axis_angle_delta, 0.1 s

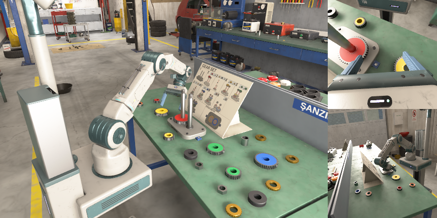R 529 171 75, -66 -25 -71, -35 94 0, 106. Base. Camera -276 -767 644, 56 70 -43, 77 -63 -2

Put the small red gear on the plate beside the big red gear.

position: 0.0 2.1 0.0; rotation: -0.01 0.00 -1.00 9.8; gripper: 7.3
base: 0.0 0.0 0.0
